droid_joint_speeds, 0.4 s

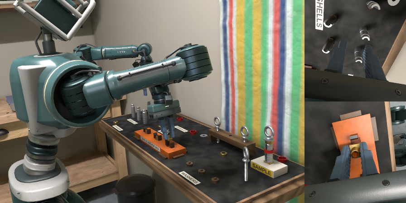R joints 103 29 -109 116 -87 85 -5, 374 -120 78, 1 -21 -98, -100 1 -1, 18. L joints 102 50 -99 87 -83 90 -53, 514 288 144, 1 0 -100, 100 -1 1, 30. Torso joints 382. Base. Camera -151 -1025 484, 44 86 -25, 88 -48 -8

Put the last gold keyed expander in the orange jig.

[-0.05, 0.12, -0.03, 0.12, -0.18, -0.14, 0.04, 0.87, 0.00, 0.00, 0.00, 0.00, 0.00, 0.00, 0.00, 0.73, 0.000, 0.000, 0.000, 0.000]
